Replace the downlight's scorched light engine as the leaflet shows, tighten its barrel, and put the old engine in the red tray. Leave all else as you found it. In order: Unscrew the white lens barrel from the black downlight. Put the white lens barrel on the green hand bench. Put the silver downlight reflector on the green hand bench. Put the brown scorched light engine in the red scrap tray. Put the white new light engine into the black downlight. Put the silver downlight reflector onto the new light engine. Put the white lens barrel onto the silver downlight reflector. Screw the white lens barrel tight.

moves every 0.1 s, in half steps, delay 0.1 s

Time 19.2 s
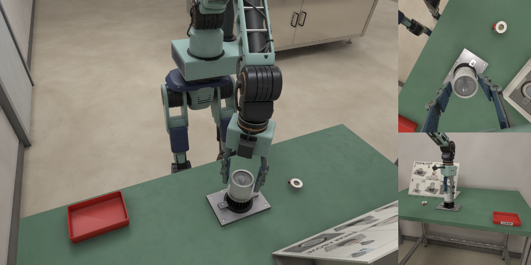C540 R531637366500600502591501459069e525525442

R498500500500610502500
R502500500498608500500
R502500500498610500500
R500500500500608502500
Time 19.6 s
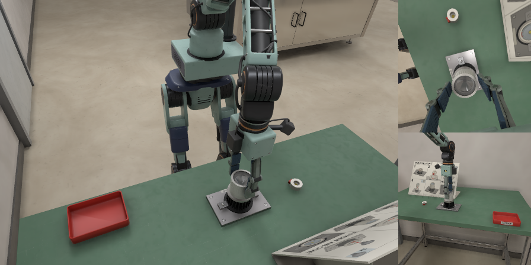C540 R531637366500600502531502405069e531526443

R500502500500602502500
R500500500500588500475
R500500502500554500500
R500500500500516500500
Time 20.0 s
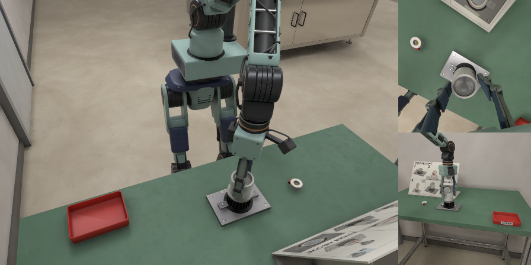C540 R531637366500600502458502409069e537528443

R500502500500460500500
R500500500500414500500
R500500500500392500500
R500500500500388498500
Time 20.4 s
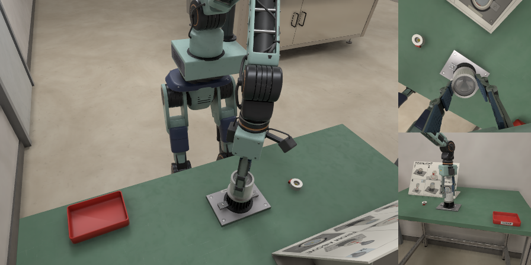C540 R531637366500600502479502402057e536527443

R500500500501388498500
R500500500501388498500
R500500500501388498500
R500500500502390500500
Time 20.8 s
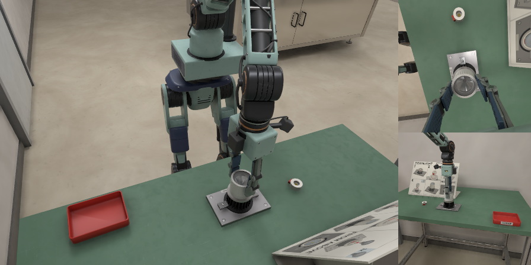C540 R531636366500600501559501419057e529525442

R500500500500390500500
R500500500500390498500
R500500500501390498500
R498500500501390498500
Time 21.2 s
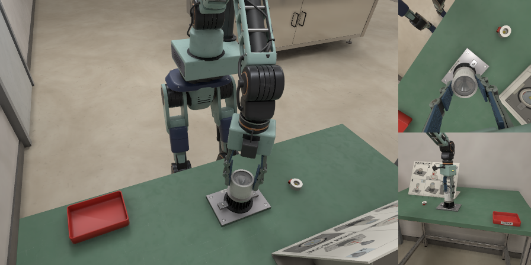C540 R532636366499600501599501489057e522524442

R498500500501388498500
R498500500501390498500
R498500500501390498500
R498500500501390498500
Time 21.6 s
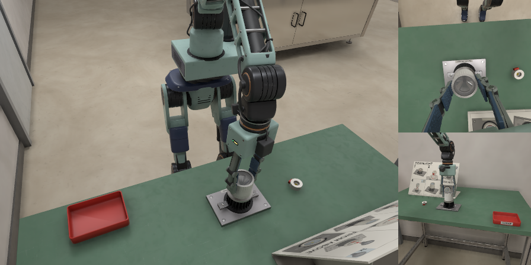C540 R532636366499600502575500566057e516525440

R498500500501388498500
R498500500501392498500e459510492
R498500500503390497500
R498500500503390497500
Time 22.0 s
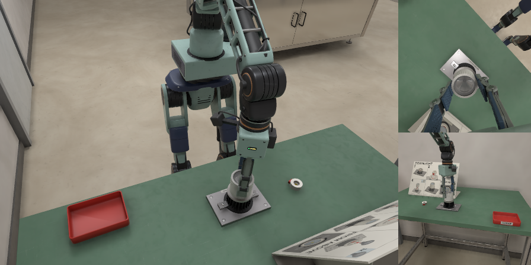C540 R532636366499600501502499600057e509525440

R498500500502390500500
R498500500502390500500
R498500500502394500500
R498500500502408500512
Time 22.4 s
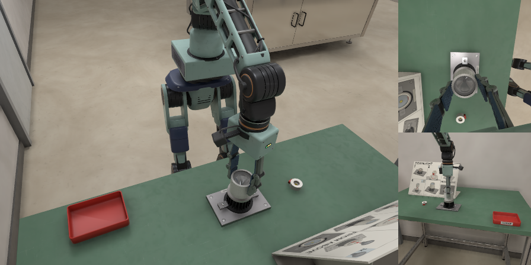C540 R532636366500600501427499569057e502528438

R500500500502444500500
hold
R502502501500498500500
hold
